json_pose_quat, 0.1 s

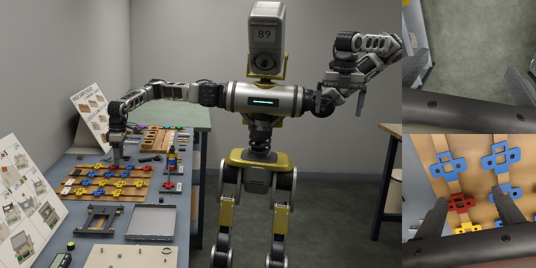R 211 -555 53, 0 0 -100, 98 22 1, 64. L 326 238 351, 0 0 -100, 0 100 0, 110. Base. Camera 1494 40 595, -94 -19 -29, -21 98 4
{"right": {"position": [0.211, -0.555, 0.053], "rotation": [0.001, 0.625, 0.781, 0.003], "gripper": 0.064}, "left": {"position": [0.326, 0.238, 0.351], "rotation": [0.000, 0.000, 1.000, 0.000], "gripper": 0.110}, "base": [0.000, 0.000, 0.000]}

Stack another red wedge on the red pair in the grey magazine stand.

{"right": {"position": [0.198, -0.581, 0.049], "rotation": [0.002, 0.624, 0.781, 0.000]}}
